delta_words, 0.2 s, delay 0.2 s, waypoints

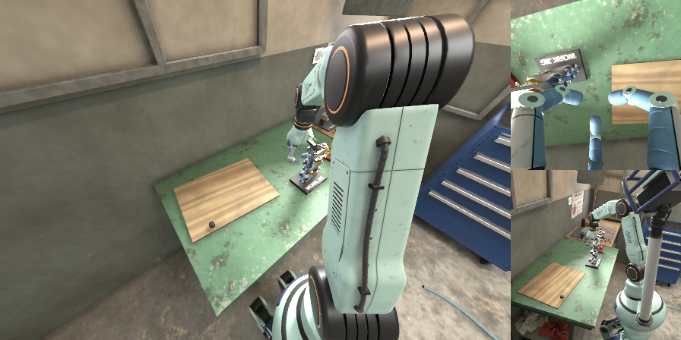R 167 475 521, 2 100 2, -100 2 5, 40, tips 0 -28 133, 24 14 132, -24 13 133. Base. Head -37 47. Camera 709, 0 73 69, 100 0 0

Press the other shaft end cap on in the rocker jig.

R left 51 down 18 near 28 tipaway 0 open 1t500499500i501500500m499500500 B500500500
